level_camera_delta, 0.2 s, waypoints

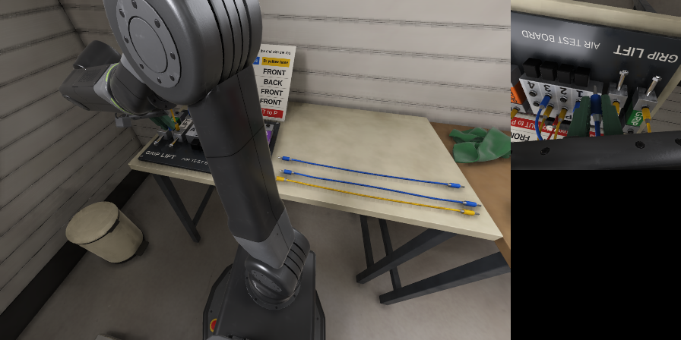R -281 360 516, 19 92 35, -98 18 5, 13. Base. Head 13 48. Camera 506, 0 74 67, 100 0 0

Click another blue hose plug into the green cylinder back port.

R448509518509516502487 B500500500
